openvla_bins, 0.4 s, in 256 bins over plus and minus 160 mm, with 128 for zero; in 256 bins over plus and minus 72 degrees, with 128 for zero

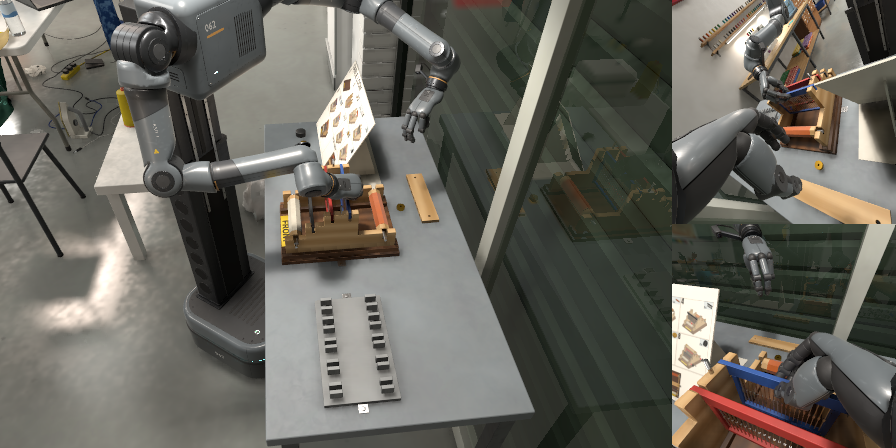R 29 -98 1434, -4 19 98, 99 -11 7, 1, tips 15 36 123, 24 54 124, 6 53 123, -14 43 56. L 244 -278 1511, 2 79 61, 65 -47 60, 52, tips 17 -12 124, 27 -81 125, 6 -81 125, -13 -40 66. Base. Camera 1105, 0 -71 -70

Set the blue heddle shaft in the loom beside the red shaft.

128 131 131 128 128 128 2 118 87 156 129 150 140 128 147 140 128 128 128 128 128 128 128 128 128 138 128 128 128 128 128 128 128 128 128 128 128 128 128 128 128
